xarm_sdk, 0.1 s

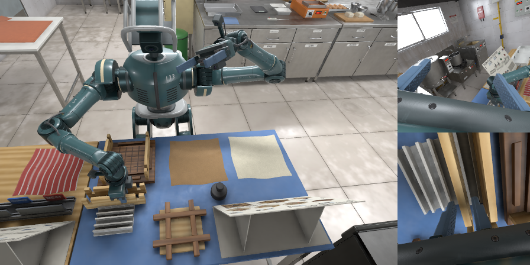R 510 -143 77, 0 -1 -100, -100 1 0, 28. L 395 126 552, 66 -75 -2, -65 -56 -51, 110. Base. Camera 940 58 862, -68 12 -72, 13 99 4
right.set_servo_cartesian([510.2, -143.2, 77.1, -179.8, -0.6, -90.7])
right.set_gripper_position(214)
left.set_servo_cartesian([394.9, 126.1, 552.5, -92.6, -59.3, -136.3])
left.set_gripper_position(850)
base.move(0.0, 0.0, 0.0)

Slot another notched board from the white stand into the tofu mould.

right.set_servo_cartesian([510.1, -143.1, 59.5, -179.7, -0.6, -90.7])
left.set_servo_cartesian([394.7, 126.2, 552.5, -92.5, -59.3, -136.3])
base.move(-0.1, 0.2, 0.0)
